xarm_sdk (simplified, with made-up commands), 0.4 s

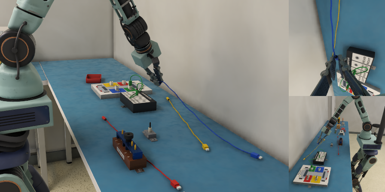R 574 95 148, 53 28 -80, -81 -10 -57, 10. Base. Camera -88 -997 479, 46 84 -30, 88 -48 2
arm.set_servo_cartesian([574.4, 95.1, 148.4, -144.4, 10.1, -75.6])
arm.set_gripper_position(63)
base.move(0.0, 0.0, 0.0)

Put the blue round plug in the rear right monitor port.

arm.set_servo_cartesian([563.4, 108.0, 149.6, -145.9, -2.7, -72.8])
arm.set_gripper_position(0)
base.move(-0.1, -0.1, 0.0)
